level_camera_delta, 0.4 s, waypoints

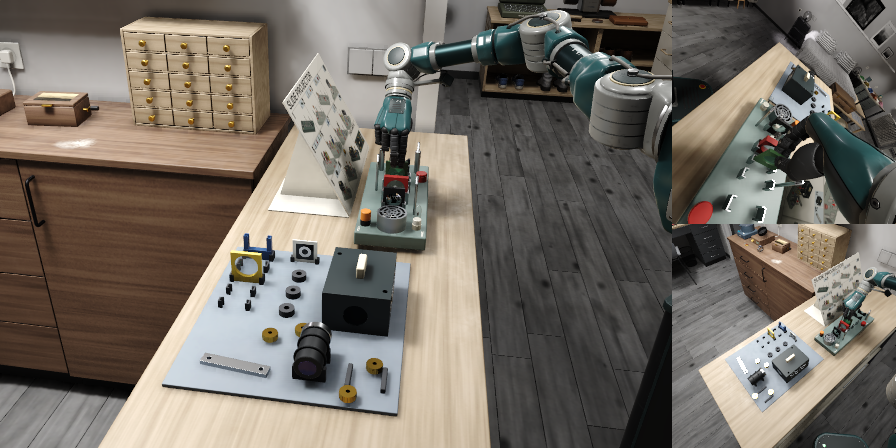R 151 566 1305, -1 100 -4, -19 -5 -98, 0, tips 14 39 124, 22 53 126, 7 54 126, -10 43 56, -22 42 51. Base. Camera 695, 1 49 87, 100 -2 0

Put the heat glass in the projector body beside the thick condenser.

R502503500500500503500t504521491i499488495m499491496r500499500l500500500 B500501500
